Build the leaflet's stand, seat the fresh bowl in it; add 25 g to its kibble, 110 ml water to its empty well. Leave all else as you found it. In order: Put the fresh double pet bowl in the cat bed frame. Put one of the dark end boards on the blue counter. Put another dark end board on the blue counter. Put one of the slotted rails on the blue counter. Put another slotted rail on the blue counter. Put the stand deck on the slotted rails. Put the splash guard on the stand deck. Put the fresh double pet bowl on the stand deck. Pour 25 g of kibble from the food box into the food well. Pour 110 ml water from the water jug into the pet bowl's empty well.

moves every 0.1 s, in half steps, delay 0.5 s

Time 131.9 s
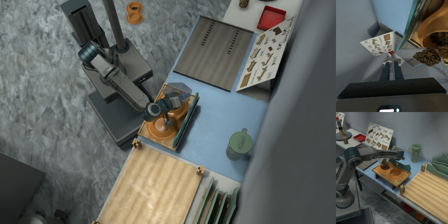C567 R513813406569543558434570526011e410759427

hold
hold
hold
hold
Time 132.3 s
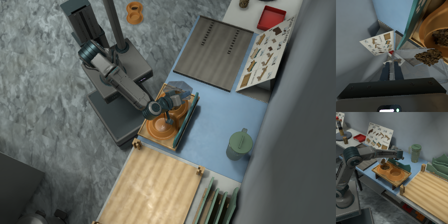C567 R513812406569543558434570527011e410759426

hold
hold
hold
hold
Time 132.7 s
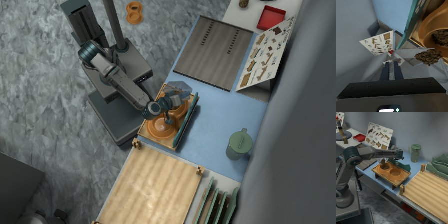C567 R513813406569543558434570527011e410759426

hold
R504498507493498504500
R507498517483498507500
R511500528474500510500
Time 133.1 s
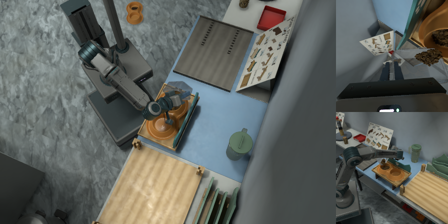C567 R513813406569543558434570527011e410759426

R513502532470500512500
R514504533468500516500
R515506531468500516500
R513508532465500515500
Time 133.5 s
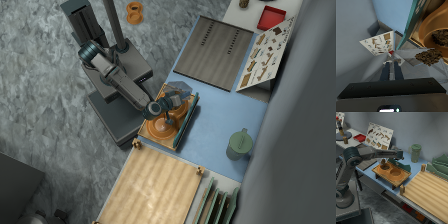C567 R514812407568545558433570524011e410758428

R513506532465500515500
R513504532467500514500
R512502530468500516500
R510502526468500516500
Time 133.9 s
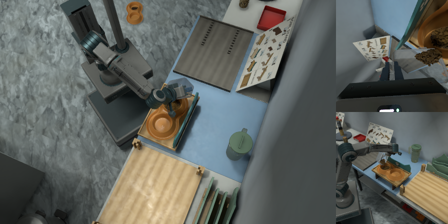C567 R516813413563562546426567510011e413753439

R510502526465500515500
R510506526465500515500
R509510525467500514500
R509518520467500514500
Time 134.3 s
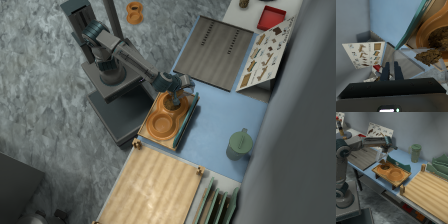C567 R519815419556577530420560494011e414750450

R508516518468498513500
R513484511478496510500
R518448503488494507500
R529442498488486507500
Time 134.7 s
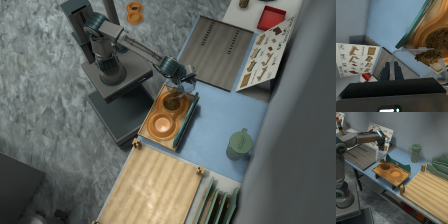C567 R521816425547588510414548482011e416749457

R540460498482478508500
R549480497477472508500
R551490496474470508500
R550496495473470506500
